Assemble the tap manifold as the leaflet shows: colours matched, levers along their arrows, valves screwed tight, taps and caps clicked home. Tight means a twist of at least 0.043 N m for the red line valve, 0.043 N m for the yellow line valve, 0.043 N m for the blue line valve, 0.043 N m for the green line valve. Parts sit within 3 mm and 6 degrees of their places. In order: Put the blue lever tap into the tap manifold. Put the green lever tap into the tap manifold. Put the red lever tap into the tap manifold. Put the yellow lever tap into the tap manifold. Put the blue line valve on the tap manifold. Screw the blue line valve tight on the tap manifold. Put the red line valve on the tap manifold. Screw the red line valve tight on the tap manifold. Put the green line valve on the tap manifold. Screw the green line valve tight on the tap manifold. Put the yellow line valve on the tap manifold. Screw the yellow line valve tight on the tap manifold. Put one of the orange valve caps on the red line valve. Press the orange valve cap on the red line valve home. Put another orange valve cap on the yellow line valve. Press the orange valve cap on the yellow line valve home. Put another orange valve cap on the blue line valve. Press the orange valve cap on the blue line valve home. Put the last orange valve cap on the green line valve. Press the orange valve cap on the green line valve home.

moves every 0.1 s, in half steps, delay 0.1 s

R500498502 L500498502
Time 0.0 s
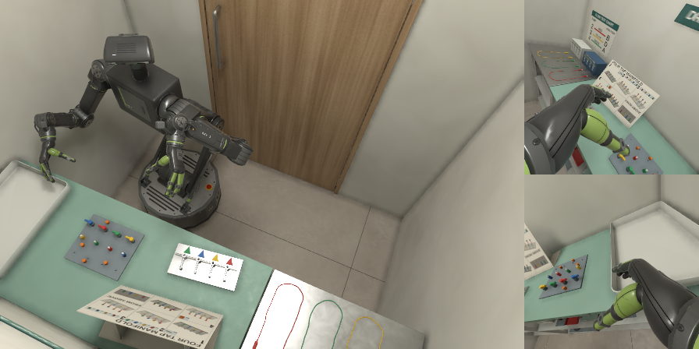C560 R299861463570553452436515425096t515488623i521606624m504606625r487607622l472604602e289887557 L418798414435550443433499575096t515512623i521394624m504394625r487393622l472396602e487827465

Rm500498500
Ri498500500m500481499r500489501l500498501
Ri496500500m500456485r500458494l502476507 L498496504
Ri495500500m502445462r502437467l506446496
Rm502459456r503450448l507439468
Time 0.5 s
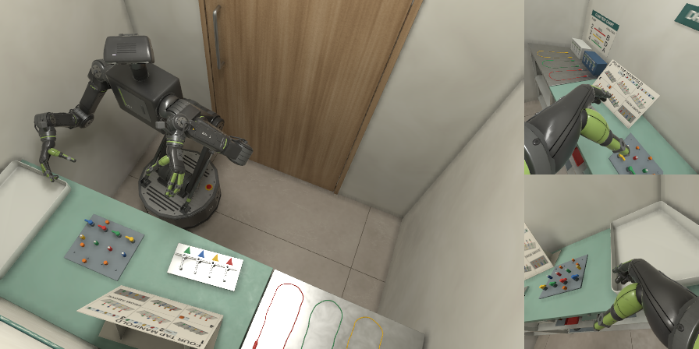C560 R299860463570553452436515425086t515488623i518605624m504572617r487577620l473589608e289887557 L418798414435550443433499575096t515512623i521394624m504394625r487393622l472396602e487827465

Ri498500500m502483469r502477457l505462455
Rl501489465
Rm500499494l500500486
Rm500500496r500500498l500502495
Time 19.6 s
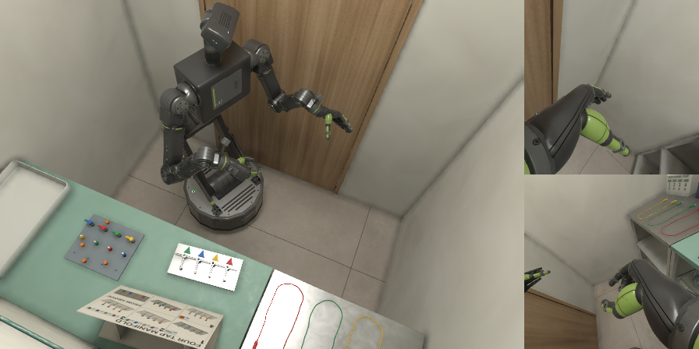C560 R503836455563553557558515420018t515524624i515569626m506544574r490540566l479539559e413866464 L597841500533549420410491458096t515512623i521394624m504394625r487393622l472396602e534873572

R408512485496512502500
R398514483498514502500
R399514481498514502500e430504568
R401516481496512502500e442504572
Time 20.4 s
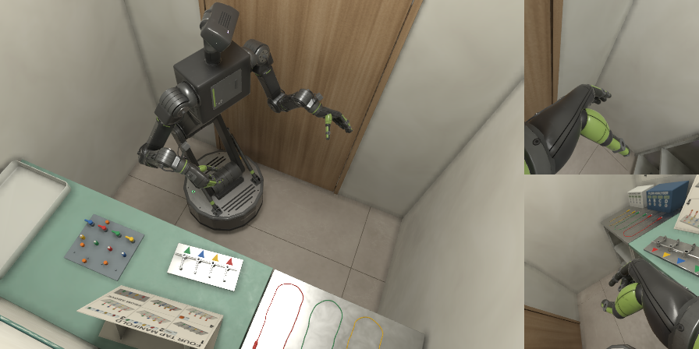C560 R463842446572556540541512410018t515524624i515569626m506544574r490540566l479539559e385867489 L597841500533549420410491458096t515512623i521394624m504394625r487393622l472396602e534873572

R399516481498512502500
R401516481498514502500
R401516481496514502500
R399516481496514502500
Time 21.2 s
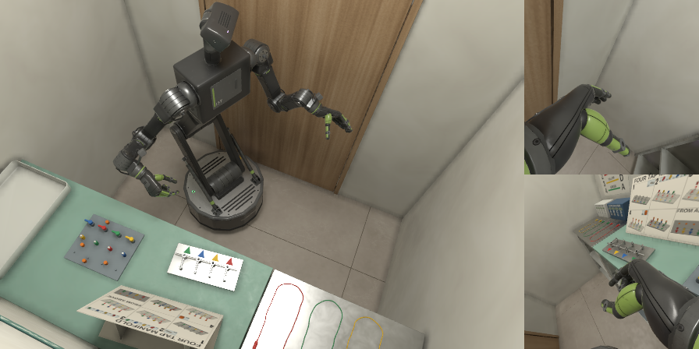C560 R419849436577559522522508403018t515524624i515569626m506544574r490540566l479539559e377865509 L597841500533549420410491458096t515512623i521394624m504394625r487393622l472396602e534873572

R403516479498514502500
R403516481498514502500
R401516481498514504500
R401514479498514504500
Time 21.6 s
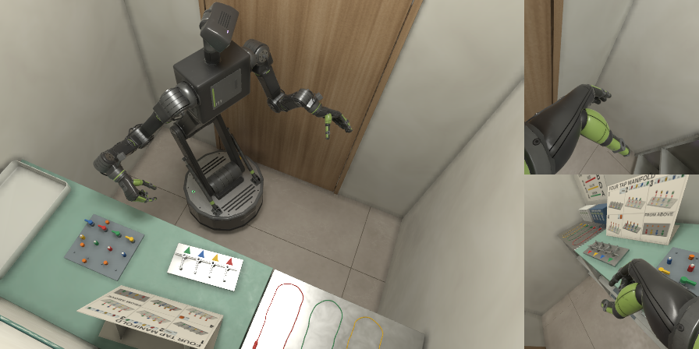C560 R397853431578561513511507401018t515524624i515569626m506544574r490540566l479539559e374862510 L597841500533549420410491458096t515512623i521394624m504394625r487393622l472396602e534873572

R401514479498514504500
R403516479496514504500
R403516479496514504500
R405516479498514504500
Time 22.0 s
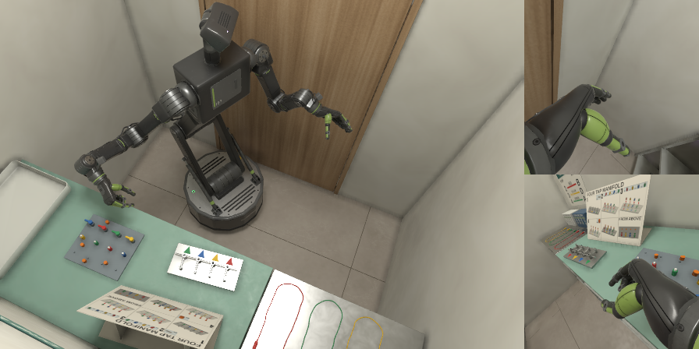C560 R378856426578563505502505400018t515524624i515569626m506544574r490540566l479539559e369858507 L596840500533549420410492458096t515512623i521394624m504394625r487393622l472396602e534873572

R403516479498514504500
R405518479498514504500
R405518479498514504500
R405518479498514504500
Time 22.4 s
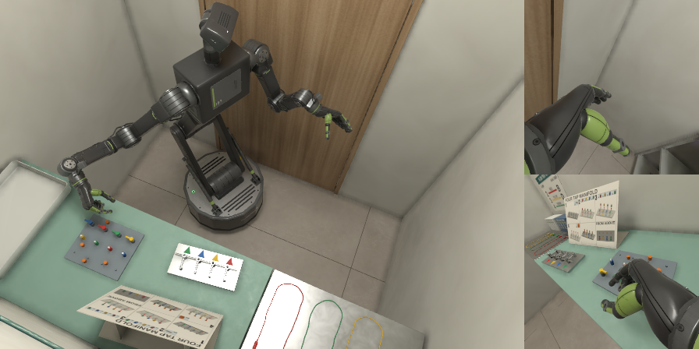C560 R354861420576564495491503400018t515524624i515569626m506544574r490540566l479539559e363852502 L596840500533549420410492458096t515512623i521394624m504394625r487393622l472396602e534873572

R403520477498516504500
R411520477498514504500
R421520479498512504500
R439518482500510504500
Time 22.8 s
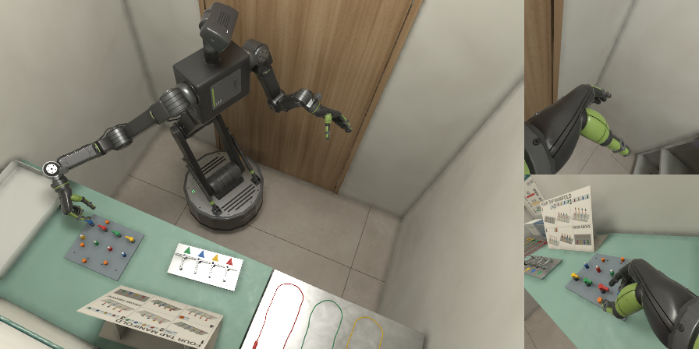C560 R333866415574565486480501402018t515524624i515569626m506544574r490540566l479539559e357843493 L596840500533549420410492458096t515512623i521394624m504394625r487393622l472396602e534873572

R460516487500508504500
R480510493
hold
R500498500
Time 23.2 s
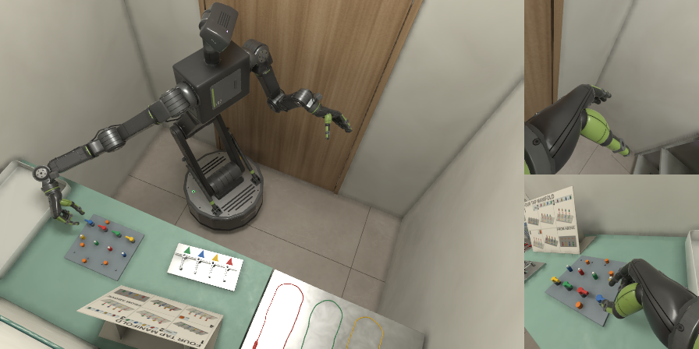C560 R323870412572566482475500403018t515524624i515569626m506544574r490540566l479539559e355834485 L596840500533549420410492458096t515512623i521394624m504394625r487393622l472396602e534873573

hold
hold
hold
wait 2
R506496500
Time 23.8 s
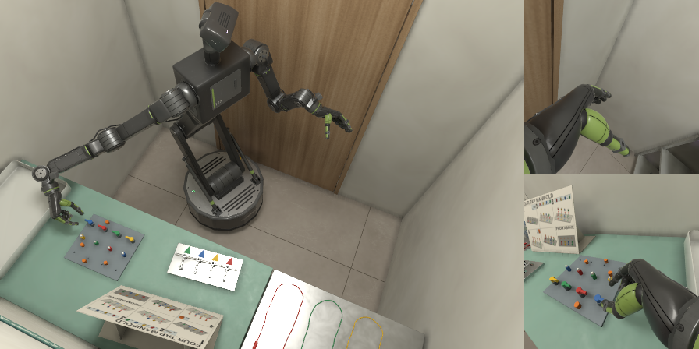C560 R322870412572567482475500403018t515524624i515569626m506544574r490540566l479539559e354834485 L596840500533549420410492458096t515512623i521394624m504394625r487393622l472396602e534873573

R508496500
hold
hold
hold
R514512502500502502500t500504499i500495499
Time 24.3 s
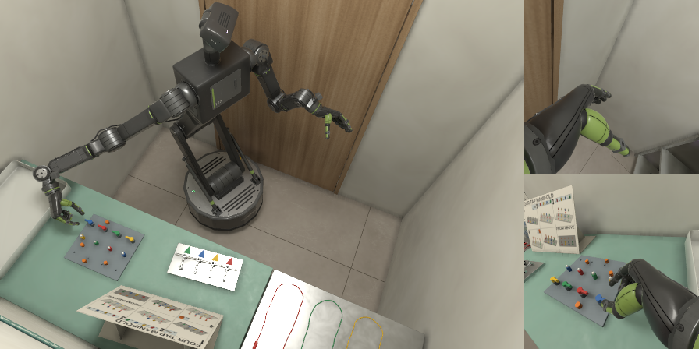C560 R323870412572567482475500403018t515524624i515569626m506544574r490540566l479539559e355835485 L596840500533549420410492458096t515512623i521394624m504394625r487393622l472396602e534873573

R528526505500504502500t501512498i501488497m500500498r500500498l500500499
R534530503t501506499i501494499m500500499r500500499l501500500
R532526497t501511497i501490497m500500498r500501498l501500498
R524520495t500496501i499505501m500500501r500500501l500500501
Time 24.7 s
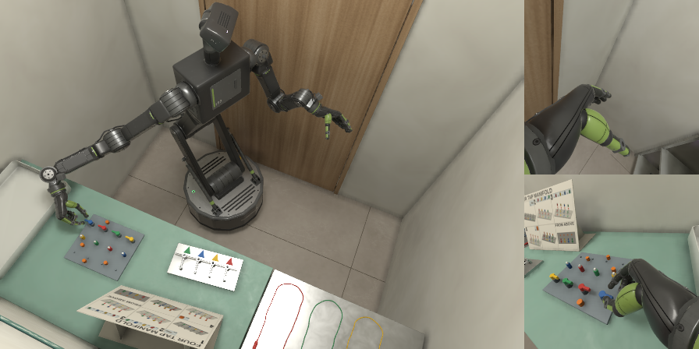C560 R327874412571568480473500404006t515532623i516561624m506544573r490540565l479539559e358842490 L596840500533549420410492458096t515512623i521394624m504394625r487393622l472396602e534873573

R518512497
R510504498t499492502i499508502m500500502
R506500500t500497501
Ri500501501
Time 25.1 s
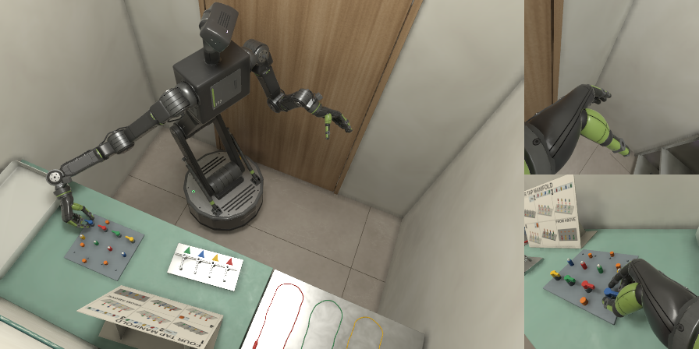C560 R331878411571567480473500404011t515528624i515565625m506544574r490540566l478539560e360846491 L596840500533549420410492458096t515512623i521394624m504394625r487393622l472396602e534873572

hold
R502498500
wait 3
Rt500506500i500493500
R502498500
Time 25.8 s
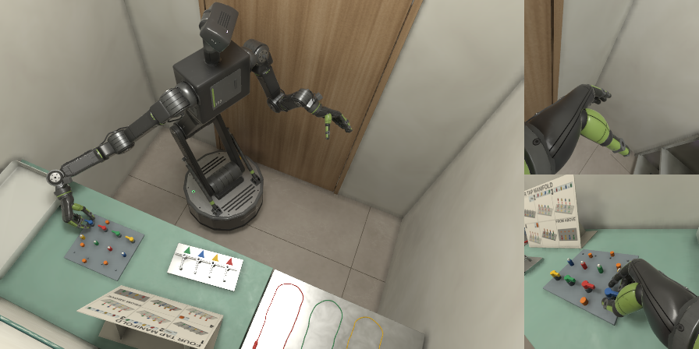C560 R331878411571567480473500404013t515527624i515566626m506544574r490540566l478539560e360846491 L596840500533549420410492458096t515512623i521394624m504394625r487393622l472396602e534873572

Ri501493500
Rt500505500i501493500
Rt500504499i501494498
Rt501510497i502489496m500500497r500501498l501500498
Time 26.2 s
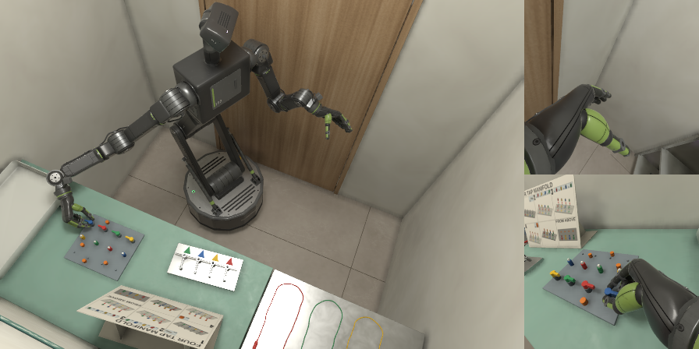C560 R331878411571567480473500404005t515532625i516560627m506544574r490540566l478539560e360846490 L596840500533549420410492458096t515512623i521394624m504394625r487393622l472396602e534873573

Rt501516494i502485493r500500497
Rt501517494i502485494m500500497r500500497l501500497
R502492500t502517494i503484494m500500497r500500497
R502480502m500500497r500500497l501500497
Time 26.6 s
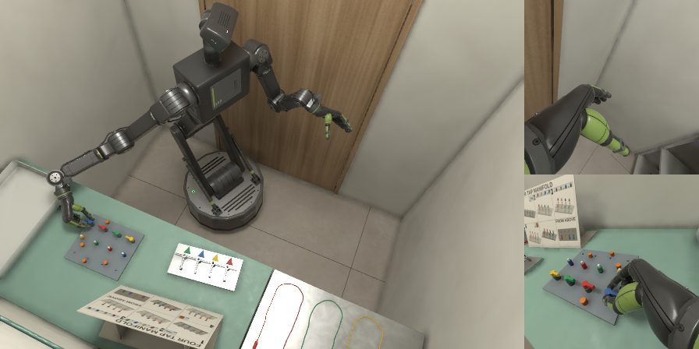C560 R331878411571567480473500404003t515533624i516558625m506544572r490540563l479539558e360846490 L596840500533549420410492458096t515512623i521394624m504394625r487393622l472396602e534873573

R502468502t502516495m500500497r500500497
R502462502m500500497r500500497l500500498
R502468500i502483494m500500497r500501497l500500498
R502480500
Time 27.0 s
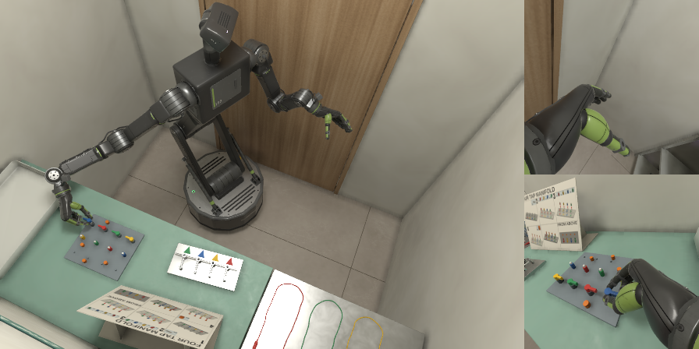C560 R331873411571568480473500404003t515534624i517558626m506544568r490540560l479539555e359845492 L596840500533549420410492458096t515512623i521394624m504394625r487393622l472396602e534873573

Rm500500497r500501498l500501498
hold
hold
Rt502516495m500501498r499501499l500501499
hold
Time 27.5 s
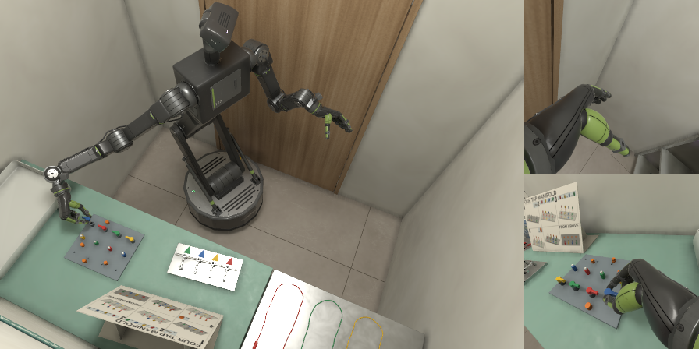C560 R331871411571567480473500404003t515533624i516557626m506545563r490542557l478541552e359845492 L596840500533549420410492458096t515512623i521394624m504394625r487393622l472396602e534873573

hold
R520486497500508500500t503516495i502485494r500501499l500501499
R540476489500518500500
R567474482500526502500
R589476475500532500500
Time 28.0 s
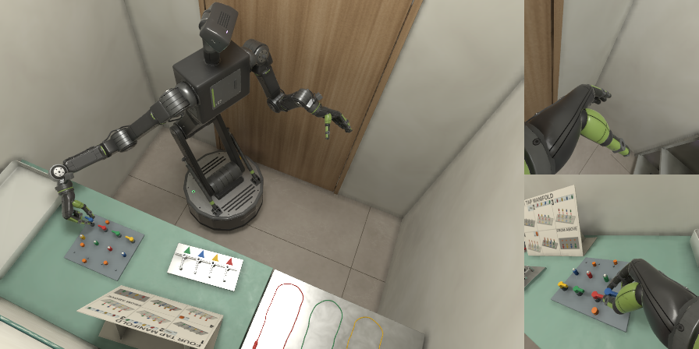C560 R336868409569568474465500406004t516533624i516558626m506545563r490543556l478542551e362849495 L596840500533549420410492458096t515512623i521394624m504394625r487393622l472396602e534873572

R601480469500534500500
R605482467500536500500
R605486467500536500500
R603488467498536498500
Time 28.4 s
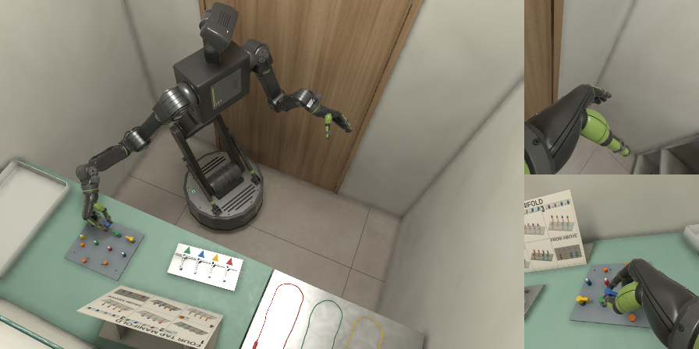C560 R355865403561568460445500416004t516533624i516558626m506545563r490543556l478542551e372861504 L597841500533549420410492458096t515512623i521394624m504394625r487393622l472396602e534873572

R603488467498536498500e573546482
R605490467500536500500
R605490467500538500500
R603492467500538500500
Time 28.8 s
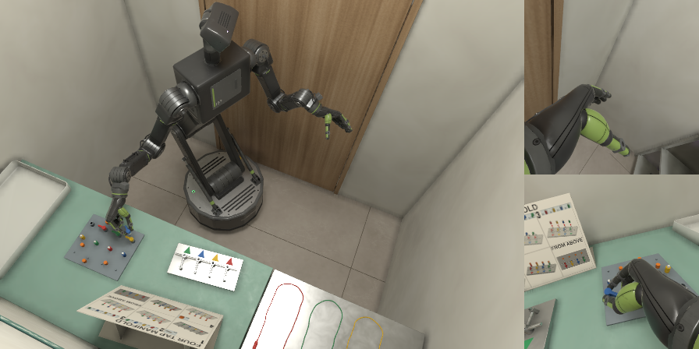C560 R377863395549568445425500434004t516533624i516558626m506545563r490543556l478542551e388871501 L596840500533549420410492458096t515512623i521394624m504394625r487393622l472396602e534873572

R601494467500538500500
R603494465500538500500e592514447
R603496467502536500500e570502448
R601498467502536500500e556494444
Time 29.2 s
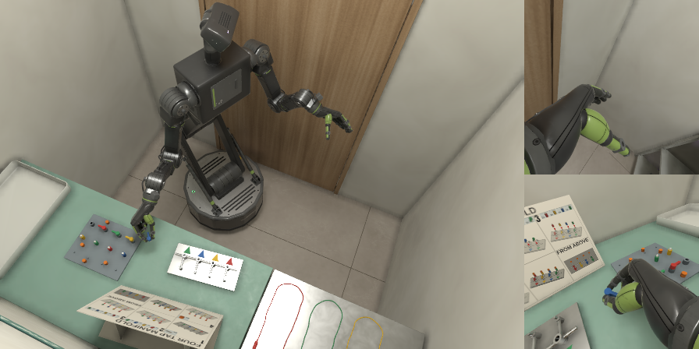C560 R402862386529568433408500460004t516533625i516558626m506545563r490543556l478542551e409876491 L597841500533549420410491458096t515512623i521394624m504394625r487393622l472396602e534873572

R601498465500536498500e566488440
R603498465500536498500e566480434
R607500465500536500500e574472432
R603502467500536500500e570464430
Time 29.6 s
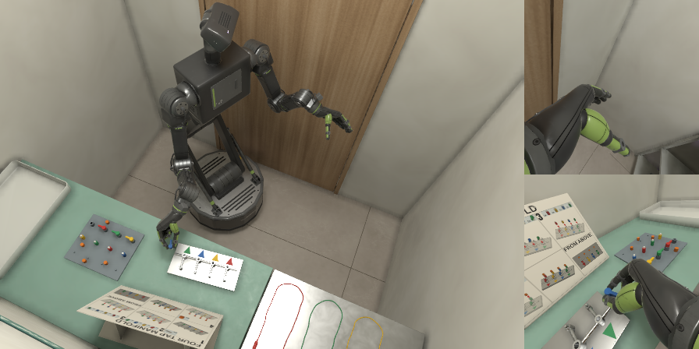C560 R424862378511569428401501486004t516533625i516558626m506545563r490543556l478542551e423874478 L597841500533549420410491458096t515512623i521394624m504394625r487393622l472396602e534873572

R597504469500534500500e576458436
R587506471500532500500e582454447
R569510478500524498500
R548512486500516498500
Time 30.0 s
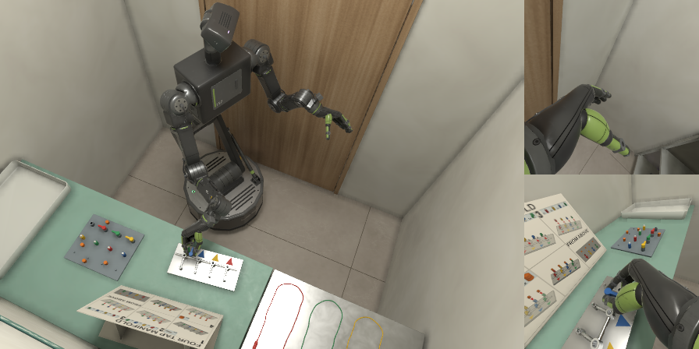C560 R444864371492569428401500511004t516533625i516558626m506545563r490543556l478542551e439866465 L597841500533549420410491458096t515512623i521394624m504394625r487393622l472396602e534873572

R524508493502508500500
R508502498
R500498502500500500500
hold
